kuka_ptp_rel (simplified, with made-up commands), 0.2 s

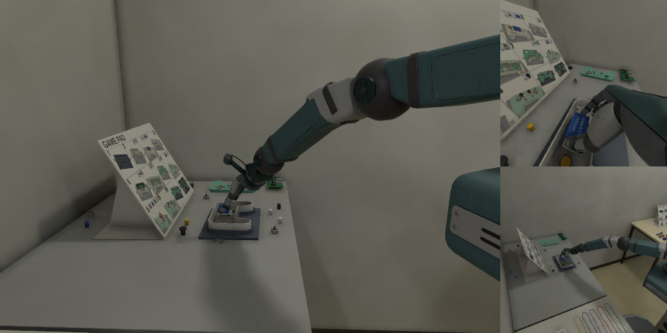R joints -23 89 35 7 51, 804 356 837, 14 57 -81, 97 -26 -2, 32, tips 15 13 125, 15 75 125, 7 45 62. Torso joints 717. Base. Camera -160 439 1178, 96 -16 -23, -16 -99 -1

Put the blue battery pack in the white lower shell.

PTP_REL {A1 0.01, A2 0.09, A3 -0.17, A4 0.10, A5 0.00}
GRIP(16.4)
